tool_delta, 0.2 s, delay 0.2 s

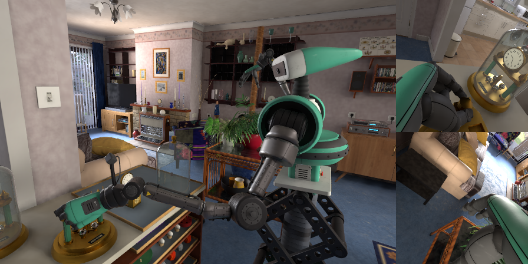R 326 10 1417, 1 100 1, -85 1 52, 96, tips 15 -12 123, 21 106 124, 4 106 125, -13 107 122, -28 104 102. L -372 378 569, -73 50 47, 54 0 84, 6, tips 15 -32 124, 16 -62 125, 7 -45 63, -10 -43 56, -22 -42 51. Base. Camera 1332, 1 22 97, 100 -4 0

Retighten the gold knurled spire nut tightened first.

R500500500t500500500 L499498500472499516494t504465483i507534482m500500500r500500500l500500500
